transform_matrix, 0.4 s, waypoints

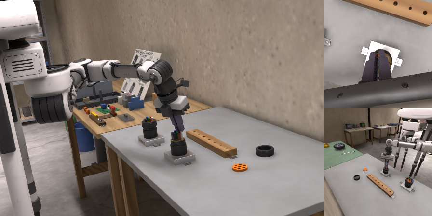R 649 83 971, 27 19 -94, 58 -81 1, 5. Base. Camera 212 -1230 1408, 27 93 -25, 95 -31 -11
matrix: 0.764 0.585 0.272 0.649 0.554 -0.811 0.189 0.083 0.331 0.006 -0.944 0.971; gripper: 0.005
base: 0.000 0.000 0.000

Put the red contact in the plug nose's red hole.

gripper: 0.020
